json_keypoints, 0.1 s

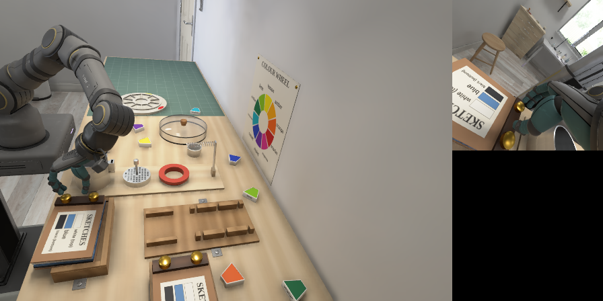R 275 -350 896, 0 0 -100, -98 22 0, 36, tips 12 15 105, 20 64 105, 5 63 105. Base. Camera 437 -879 1350, 29 79 -54, 95 -27 13
{"arm": {"points": [275.0, -349.9, 1016.1, 302.6, -356.0, 896.1, 248.0, -343.8, 896.0], "thumb": [12.4, 15.3, 104.6], "index": [19.8, 64.2, 104.9], "middle": [5.3, 63.5, 104.9]}, "base": [0.0, 0.0, 0.000]}

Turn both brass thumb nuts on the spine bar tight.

{"arm": {"points": [300.1, -350.1, 1016.5, 327.1, -342.9, 896.5, 273.3, -359.0, 896.5], "thumb": [12.0, 15.3, 104.2], "index": [19.8, 64.6, 104.9], "middle": [5.0, 63.3, 104.9]}}
